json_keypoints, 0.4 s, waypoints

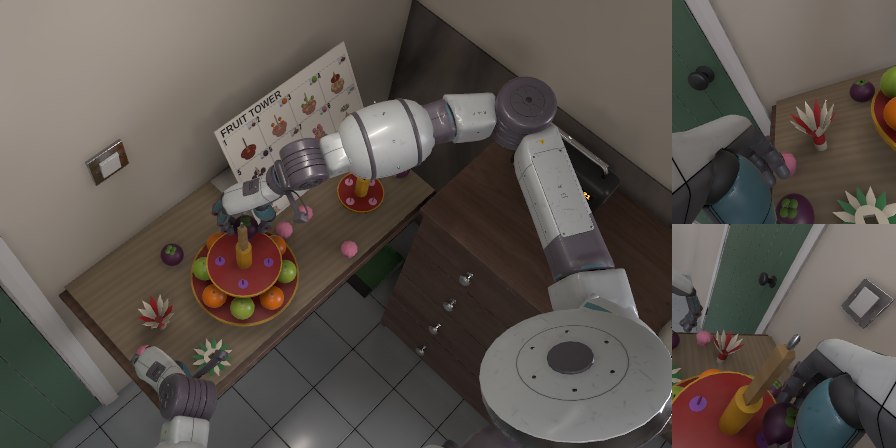R 754 17 229, -1 2 -100, 72 70 0, 47, tips 21 24 153, 30 91 155, 5 91 155. L 653 323 87, 5 -18 -98, -96 -27 0, 56, tips 21 -20 153, 30 -96 155, 6 -97 154. Base. Camera 193 463 1577, 28 -39 -88, -70 -71 9
{"right": {"points": [755.3, 15.3, 349.4, 730.2, -6.1, 229.3, 778.0, 40.4, 229.5], "thumb": [21.3, 23.8, 153.2], "index": [29.8, 91.1, 154.9], "middle": [5.4, 90.7, 154.7]}, "left": {"points": [647.2, 345.3, 204.7, 616.2, 313.0, 87.0, 689.6, 333.5, 86.8], "thumb": [21.5, -19.9, 153.0], "index": [29.7, -96.2, 154.7], "middle": [6.1, -96.6, 154.3]}, "base": [0.0, 0.0, 0.000]}

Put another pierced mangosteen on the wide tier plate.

{"right": {"points": [754.7, 15.9, 319.8, 735.1, -0.3, 199.7, 772.3, 35.9, 199.9], "thumb": [22.4, 41.6, 149.6], "index": [29.3, 78.0, 152.5], "middle": [5.7, 85.8, 153.0]}, "left": {"points": [645.4, 345.7, 167.4, 611.6, 312.4, 49.8, 690.9, 334.6, 49.5], "thumb": [21.6, -17.1, 153.0], "index": [29.7, -99.4, 154.8], "middle": [6.1, -98.9, 154.2]}, "base": [0.1, 0.0, 0.000]}
